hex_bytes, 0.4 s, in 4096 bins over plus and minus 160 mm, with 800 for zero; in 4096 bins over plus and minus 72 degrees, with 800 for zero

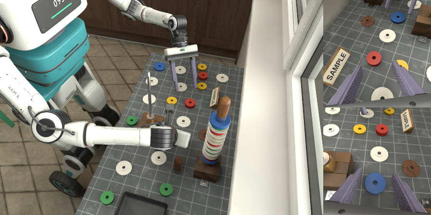R 58 822 576, 22 76 61, 94 0 -34, 68. L 102 809 797, 15 77 -62, -97 0 -24, 68. Base. Camera 870, 0 76 65, 100 0 0

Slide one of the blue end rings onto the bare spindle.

7F98008068067FF7FD78F9657A4A008158087F177A800800800
